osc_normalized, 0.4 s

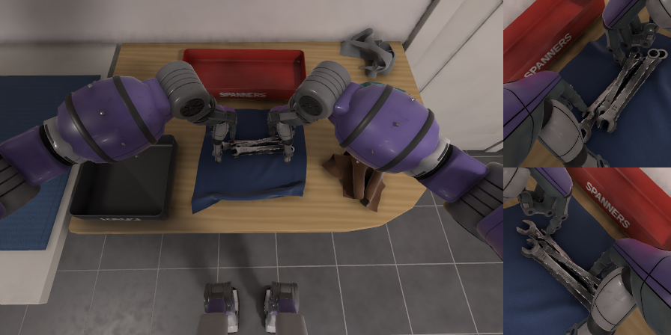R 431 -68 33, -36 0 -93, 89 30 -34, 51, tips 15 1 124, 15 92 125, 6 43 74, -10 41 66. L 432 63 31, -35 0 -94, -89 31 33, 51, tips 15 -2 125, 15 -92 126, 6 -44 74, -10 -40 66. Base. Head 0 66. Camera 139 0 558, 41 0 -91, 0 -100 0

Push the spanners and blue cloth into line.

[-0.129, 0.000, 0.001, 0.014, -0.006, -0.001, -0.06, 0.000, 0.000, 0.000, 0.000, 0.000, 0.000, 0.000, 0.000, 0.000, 0.000, 0.000, 0.000, -0.111, 0.000, -0.002, 0.000, 0.000, 0.000, -0.07, 0.000, 0.000, 0.000, 0.000, 0.000, 0.000, 0.000, 0.000, 0.000, 0.000, 0.000, 0.000, 0.000, 0.000, 0.000, 0.000, 0.000]
